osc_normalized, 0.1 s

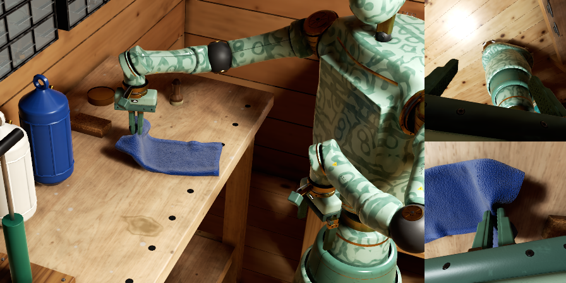R 570 -342 89, 0 0 -100, 89 -45 0, 9. L 294 171 60, 0 0 -100, 0 -100 0, 110. Camera 1058 1177 1152, -35 -74 -57, -91 40 4

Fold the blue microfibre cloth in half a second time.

[-0.035, 0.018, 0.015, 0.000, 0.000, 0.000, 0.89, 0.000, 0.000, 0.000, 0.000, 0.000, 0.000, -1.00]
